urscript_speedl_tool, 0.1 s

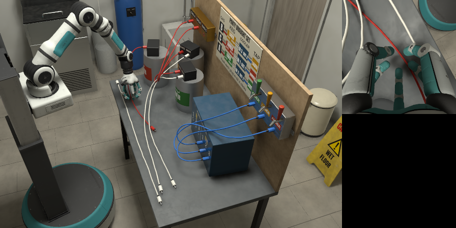R -236 1380 1656, 11 94 -32, -30 34 89, 42, tips 0 -29 147, 27 -9 147, 17 23 147, -17 23 147, -28 -9 147. Base. Camera 1452, 0 68 74, 100 0 0

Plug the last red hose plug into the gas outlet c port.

speedl(in_tool([-0.013, 0.051, 0.002, 0.06, -0.02, -0.01]), a=5)
rq_move(187)
set_thumb([0.000, 0.000, 0.000])
set_index([0.000, 0.000, 0.000])
set_middle([0.000, 0.000, 0.000])
set_ring([0.000, 0.000, 0.000])
set_little([0.000, 0.000, 0.000])
set_base([0.000, 0.000, 0.00])
